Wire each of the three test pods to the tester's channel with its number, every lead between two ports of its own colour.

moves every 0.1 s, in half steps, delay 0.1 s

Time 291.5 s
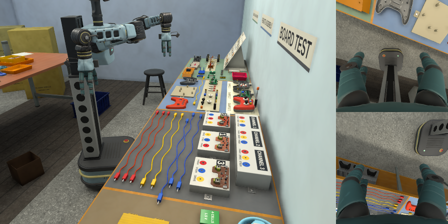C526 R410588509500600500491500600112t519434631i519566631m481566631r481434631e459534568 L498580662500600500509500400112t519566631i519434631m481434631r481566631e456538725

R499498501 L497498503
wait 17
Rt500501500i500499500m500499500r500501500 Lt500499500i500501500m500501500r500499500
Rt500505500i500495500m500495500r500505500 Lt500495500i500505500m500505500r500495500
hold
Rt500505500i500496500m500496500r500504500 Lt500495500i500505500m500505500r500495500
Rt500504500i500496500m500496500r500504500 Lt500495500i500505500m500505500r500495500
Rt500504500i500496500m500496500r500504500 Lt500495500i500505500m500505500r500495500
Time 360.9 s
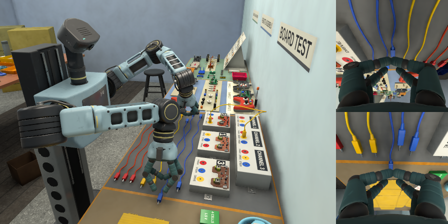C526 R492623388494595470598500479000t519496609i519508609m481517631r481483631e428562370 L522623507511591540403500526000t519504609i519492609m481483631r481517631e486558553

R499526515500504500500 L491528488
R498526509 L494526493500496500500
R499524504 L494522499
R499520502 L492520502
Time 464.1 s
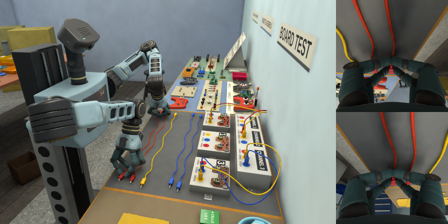C526 R461632416485591462593500462000t519496609i519508609m481514631r481491629e432561373 L488633527505591541401500514000t519504609i519492609m481487630r481510628e476562578

hold
hold
hold
hold
hold
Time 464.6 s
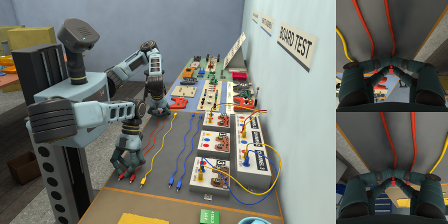C526 R460632416485591462593500462000t519496609i519508609m481514631r481492628e432561373 L488633527505591541401500514000t519504609i519492609m481487630r481510628e476562578

R498486500 L498486499
R500470502 L499470496500498498500
R509446502502504493500 L505450486497496497500
R518428500507508488500 L514434474491494496500e488474493
R529418493512514481500 L532422453482490494500e490470486
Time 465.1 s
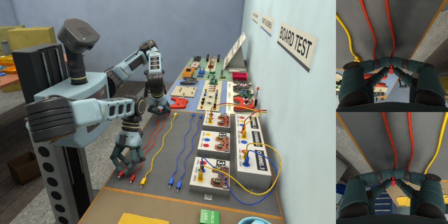C526 R461627416486592463592498461000t519496609i519508609m481515631r481492628e429559372 L489627526506592540401501512000t519504609i519492609m481487630r481510628e475559578

R538418487513516476500 L548416435473486490500e493470481
R545420483516520473500 L559414422466484488500
R549420482517522469500 L564414417463482484500
R551418481519524467500e462494489 L568416416461480485500
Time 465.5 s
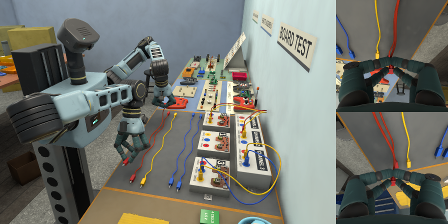C526 R469613414496596472587490452000t519496609i519508609m481515631r481492628e422558370 L498613514508596525400508504000t519504609i519492609m481487630r481510628e474555574

R551418480519524467500 L568416416461480483500
R553418479519524467500 L570416415459480483500
R553418479518526465500 L568416416459480483500
R554418477518526465500 L570416415459480483500e507482459
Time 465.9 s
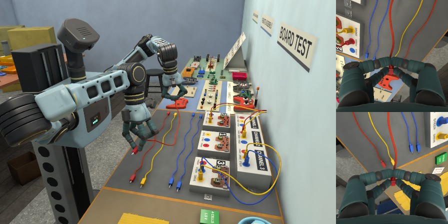C526 R478599411512598483576480438000t519496609i519508609m481515631r481492628e417557368 L510598499515599504402516489000t519504609i519492609m481487630r481510628e476552568

R554420477518526465500 L570418415459480483500e506482455
R555428474520526464500 L572422415459480483500e509484453
R559438473520524464500 L576432414459480483500
R561450471518524465500 L582448412458480481500
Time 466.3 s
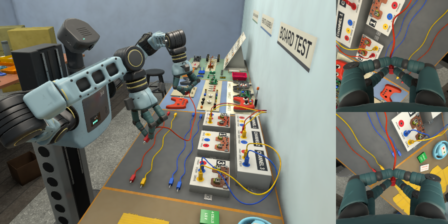C526 R488586407530595491560475424000t519496609i519508609m481515631r481492628e414557367 L522585484524596484406519473000t519504609i519492609m481487630r481510628e477549560

R562464468519524467500 L588466411458478481500
R562478468517522467500e494512493 L594484411456478482500
R564488466517522467500e494514491 L598498411456478482500
R566498466517522467500e496516491 L600508410456478482500
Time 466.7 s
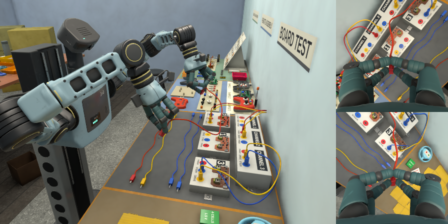C526 R499580402545589496546474415000t519496609i519508609m481515631r481492628e414559366 L535579470535588468411520459000t519504609i519492609m481487630r481510628e480550553

R566504466517522469500 L600512410456478482500
R563510470517522469500 L599514408456478482500
R561514479515522470500 L595516409458478481500
R556520493517522467500 L579520411460480481500
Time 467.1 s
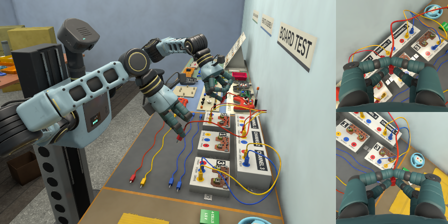C526 R511579396560580498529476407000t519496609i519508609m481515631r481492628e413562365 L553580454547574453419515443000t519504609i519492609m481487630r481510628e485555542

R551524506516524465500 L560524418463482482500
R543530525518524465500 L538526427468484485500e504520448
R537534542520526464500 L520528438472486486500
R529542561520524462500 L505530445475488490500
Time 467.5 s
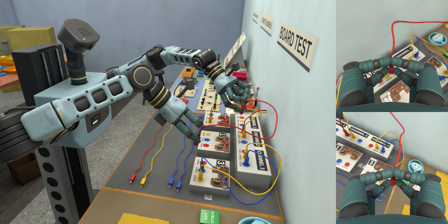C526 R521584396575566495509483402000t519496609i519508609m481515631r481492628e415565363 L566584437560557444428508431000t519504609i519492609m481487630r481510628e487560529

R522548575520524462500 L496534448477490491500
R518554584520524464500 L489540447480490493500
R518560584521522466500e559500521 L487546448482492492500
R516570574516516473500e563504524 L489554453486494493500
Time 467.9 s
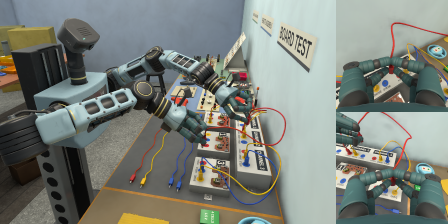C526 R526592408586549490491494401000t519496609i519508609m481515631r481492628e421566365 L566589428566547441433502426000t519504609i519492609m481487630r481510628e486561523

R517576560512510481500 L493556463490496494500
R512566540 L498550476
R508550525503502495500 L501536485
R503528514 L501520496
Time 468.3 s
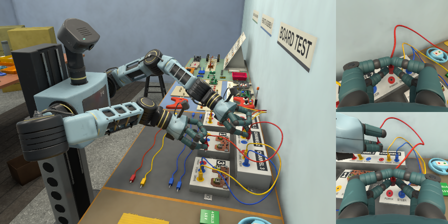C526 R529604417590541487485502401000t519496609i519508609m481515631r481492628e430568368 L565598421569541441435500424000t519504609i519492609m481487630r481510628e486564518

hold
hold
hold
hold
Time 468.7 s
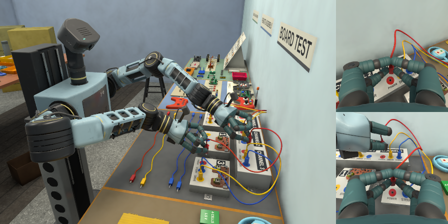C526 R530606418590541487485502401000t519496609i519508609m481515631r481492628e431569368 L565600420569541441435500424000t519504609i519492609m481487630r481510628e486565517

hold
L497498505
hold
hold
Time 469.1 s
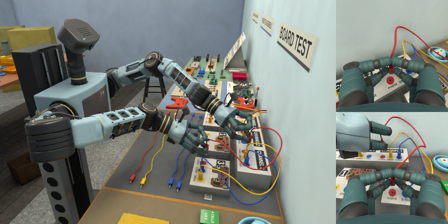C526 R530606418590541487485502401000t519496609i519508609m481515631r481492628e431569368 L565600421569541441435500424000t519504609i519492609m481487630r481510628e486565517

L497498505
hold
hold
hold
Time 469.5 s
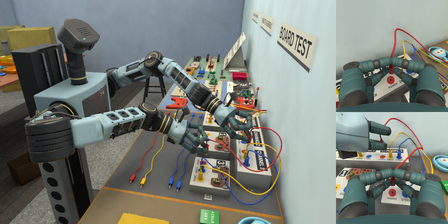C526 R530606418590541487485502401000t519496609i519508609m481515631r481492628e431569368 L565600421569541441435500424000t519504609i519492609m481487630r481510628e486564517

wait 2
R495508503498502499500 L495508505498500500500
R489516507 L494516508
R486526510496500499500 L491524513498498500500e512514514
R486528510494500499500 L491526513498498499500e514518517
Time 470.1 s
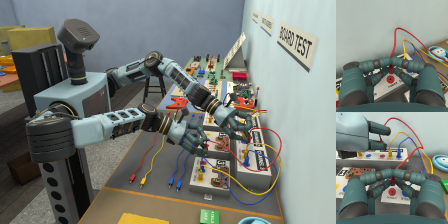C526 R529608418590540486484502401000t519496609i519508609m481515631r481492628e431569368 L565601421569541440435500424000t519504609i519492609m481487630r481510628e486564518

R488528509 L491524513
R490524509496500501500 L494522508
R495520505496500501500 L497518505
R500516502 L500516502
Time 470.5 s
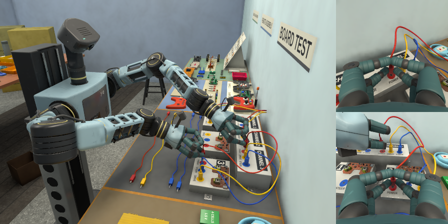C526 R527613419590540485484499401000t519496609i519508609m481515631r481492628e433571369 L564606423570540441435499424000t519504609i519492609m481487630r481510628e489567521

R504514501 L502514500
R504512501 L502514500
R502512501 L500512500
R502512500 L500514502
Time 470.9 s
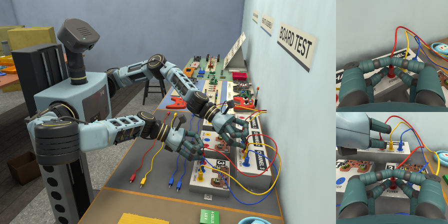C526 R528615419590540484484498401000t519496609i519508609m481515631r481492628e434572369 L564608423570540441435499424000t519504609i519492609m481487630r481510628e489569520

R502510500
hold
hold
hold
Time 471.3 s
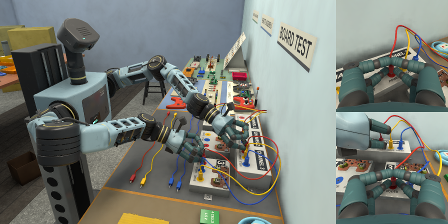C526 R528617419590540484484498401000t519496609i519508609m481515631r481492628e435573369 L565610423570540441435499424000t519504609i519492609m481487630r481510628e489570520

hold
hold
hold
hold
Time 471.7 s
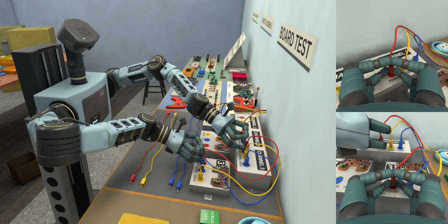C526 R528617419590540485484498401000t519496609i519508609m481515631r481492628e435573369 L565610423570540441435499424000t519504609i519492609m481487630r481510628e489570520

hold
hold
hold
hold
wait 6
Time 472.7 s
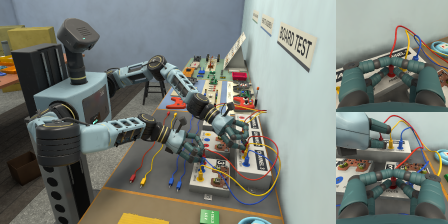C526 R528617419590540485484498401000t519496609i519508609m481515631r481492628e435573369 L565610423570540441435499424000t519504609i519492609m481487630r481510628e489570520

hold
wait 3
Lm500505500r500494500
Lm500515493r500486493
Lm500515493
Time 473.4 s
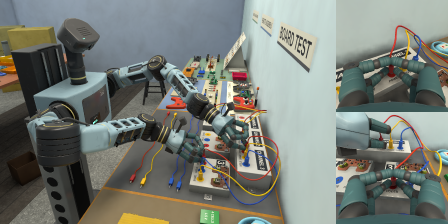C526 R528617419590540485484498401000t519496609i519508609m481515631r481492628e435573369 L565610423570540441435499424000t519504609i519492609m481486630r481510629e489570520

hold
hold
hold
hold
hold
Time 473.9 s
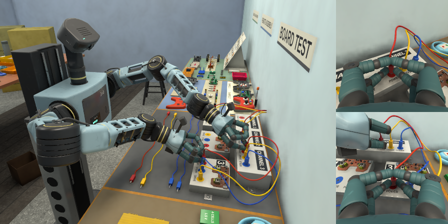C526 R528617419590540485484498401000t519496609i519508609m481515631r481492628e435573369 L565610422570540441435499424000t519504609i519492609m481487630r481510628e489570520

hold
hold
hold
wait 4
R499504502 L499506502
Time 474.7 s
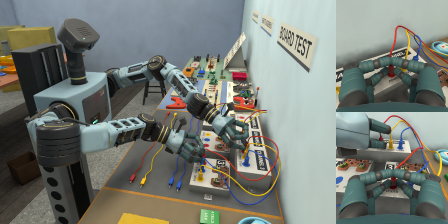C526 R528617419590540485484498401000t519496609i519508609m481515631r481492628e434573369 L565610422570540441435499424000t519504609i519492609m481487630r481510628e489570520

R499506502 L499510502
L499510502
hold
R500502500 L500504502
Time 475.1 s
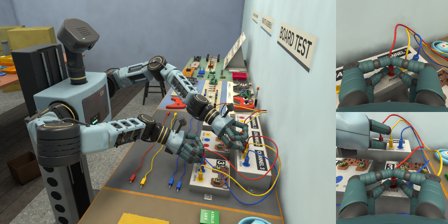C526 R528618419590540484484498401000t519496609i519508609m481515631r481492628e435573369 L564611423570540441435499424000t519504609i519492609m481487630r481509628e490570520

hold
hold
hold
hold
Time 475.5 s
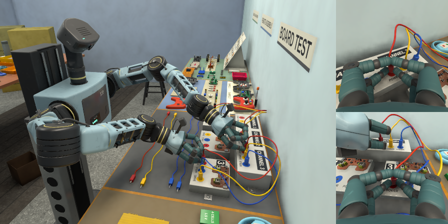C526 R528618419590540485484498401000t519496609i519508609m481515631r481492628e435573369 L564611423570540441435499424000t519504609i519492609m481487630r481509628e490570520

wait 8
L500506502
L500508502
hold
hold
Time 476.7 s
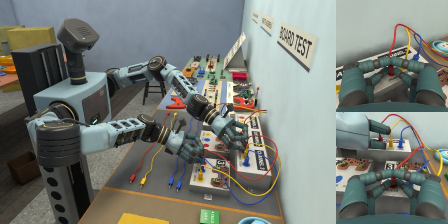C526 R528618419590540485484498401000t519496609i519508609m481515631r481492628e435573369 L564611423570540441435499424000t519504609i519492609m481487630r481509628e490571520

hold
Lm500498500r500504499
Lm500497500r500506498
Lm500496500r500506498
Lr500507498
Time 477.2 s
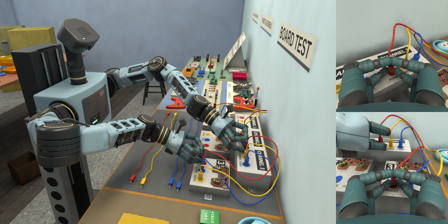C526 R528618419590540485484498401000t519496609i519508609m481515631r481493628e435573369 L565612423570540441435499424000t519504609i519492609m481485630r481513627e490571520

Lm500499500r500504502
Lm500501501r500499503
Lr500495502
Lr500496502
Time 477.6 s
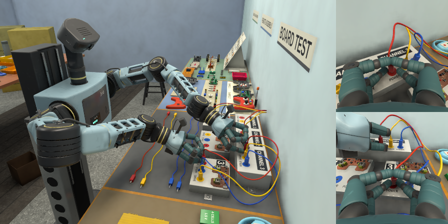C526 R528618419590540485484498401000t519496609i519508609m481515631r481493628e435573369 L565612423570540441435499424000t519504609i519492609m481483630r481517628e490571520

Lr500500502
hold
Lr500501502
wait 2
Rm500505500r500492500
Rm500508500r500494499
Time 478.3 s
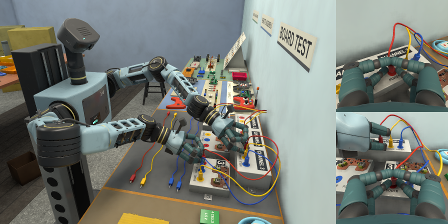C526 R528618419590540485484498401000t519496609i519508609m481515631r481493628e435573369 L565612423570540441435499424000t519504609i519492609m481484631r481515631e490571520

Rm500509500r500494499
Rm500505500r500491500
R499498502m500499500r500493503
Rm500496500r500496503
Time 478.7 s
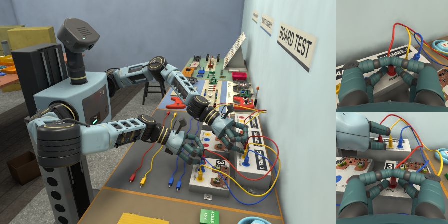C526 R528618419590540485484498401000t519496609i519508609m481523631r481486627e435573369 L565612423570540441435499424000t519504609i519492609m481484631r481515631e490571520

Rr500500503
Rm500497500r500500502
hold
Rr500500501
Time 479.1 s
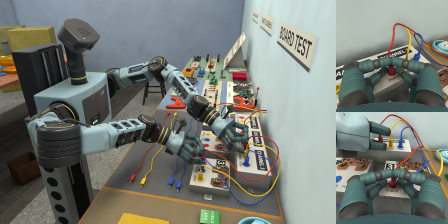C526 R528618419590540485484498401000t519496609i519508609m481518631r481482631e435573369 L565612423570540441435499424000t519504609i519492609m481484631r481515631e490571520

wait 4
R499498504
hold
hold
hold
R498494500 L498492500
R500488500 L500482500
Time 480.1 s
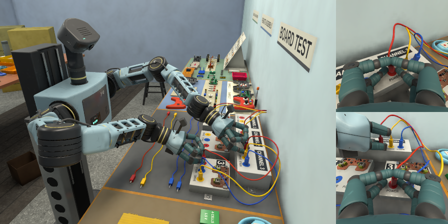C526 R528618419590540484484498401000t519496609i519508609m481519631r481482631e435573369 L565612423570540441435499424000t519504609i519492609m481484631r481515631e490571520

R502478500e497486503 L500470500
R504474499 L502464500
R504474499 L502464500
R504478499 L502470500
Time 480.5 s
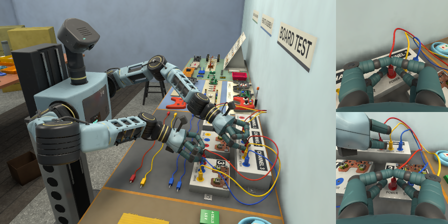C526 R529615419590540485484498401000t519496609i519508609m481519631r481482631e434571369 L565608422570540441436499424000t519504609i519492609m481484631r481515631e489568520

hold
L499490502
hold
R499498502
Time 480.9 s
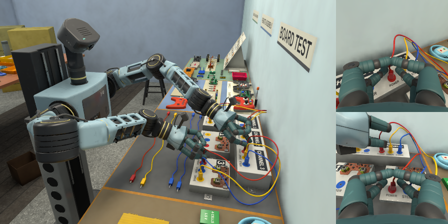C526 R529613419590540485484498401000t519496609i519508609m481519631r481482631e434570369 L566605422570540441435499424000t519504609i519492609m481484631r481515631e488567519

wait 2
Lm500510498r500489498
hold
Lm500510498r500491498
Lm500507499r500494498
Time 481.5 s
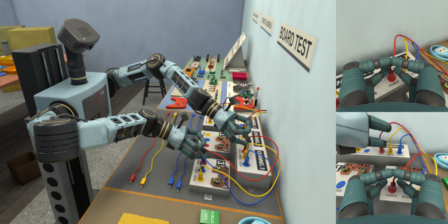C526 R529613419590540485484498401000t519496609i519508609m481519631r481482631e434570369 L566605422570540441435499424000t519504609i519492609m481489630r481509630e488567519

Lm500510498r500491497
Lm500511497r500488495
Lm500513495r500486493
Lm500515493r500485493
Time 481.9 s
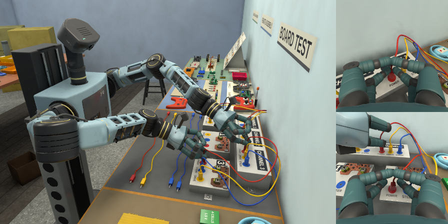C526 R529613419590540485484498401000t519496609i519508609m481519631r481482631e434570369 L566604422570540441435499424000t519504609i519492609m481492631r481509631e488567519

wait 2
Rm500490499r500510499
hold
Rm500490499r500510499
Rm500492498r500508498
Rm500492498r500507498
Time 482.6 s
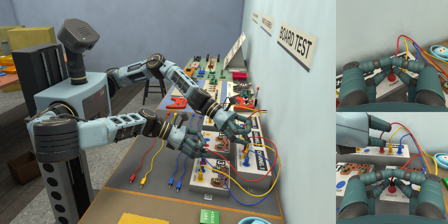C526 R529612419590540485484498401000t519496609i519508609m481510631r481491631e434570369 L566604422570540441435499424000t519504609i519492609m481492631r481509631e488567519

Rm500488496r500510496
Rm500487495r500513495
Rm500486494r500514494
Rm500485493r500515493
hold
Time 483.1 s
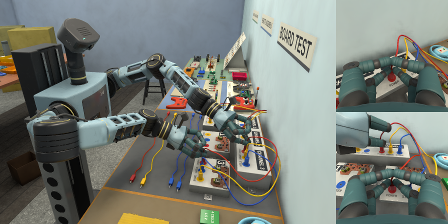C526 R529612419590540485484498401000t519496609i519508609m481508631r481492631e434570369 L566604422570540441435499424000t519504609i519492609m481492631r481509631e488567519

hold
R499504502 L499506502
R499510502 L497512505
R500518502 L499520502
R502524501 L500526502
R504528501 L504526499
